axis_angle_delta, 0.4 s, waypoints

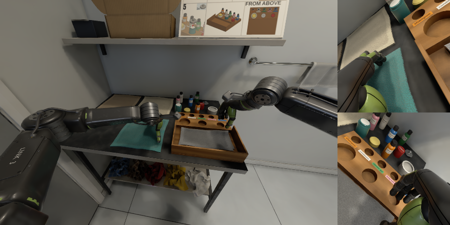R 538 -184 112, -1 4 -100, 98 20 -1, 46, tips 15 16 124, 21 77 125, 4 77 125, -13 78 122, -28 80 109. L 535 122 13, 1 0 -100, -99 -11 -1, 96, tips 21 35 107, 21 -129 108, 7 -128 109, -13 -130 104, -31 -124 84. Base. Head 8 35. Camera 110 11 444, 81 11 -58, 14 -99 0

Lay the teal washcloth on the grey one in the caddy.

right position: 0.0 15.7 -0.1; rotation: -0.09 0.89 0.45 0.1; thumb: 0.0 0.0 0.0; index: 0.0 0.0 0.0; middle: 0.0 0.0 0.0; ring: 0.0 0.0 0.0; little: 0.0 0.0 0.0
left position: -0.2 7.0 5.1; rotation: -0.12 0.00 -0.99 11.8; gripper: 9.5; thumb: -0.5 0.2 -0.1; index: 0.0 0.0 -0.1; middle: -0.3 -0.2 -0.1; ring: 0.0 0.0 0.0; little: 0.0 -0.1 -0.1
base: 0.0 0.0 0.0
head: -0.1 0.1
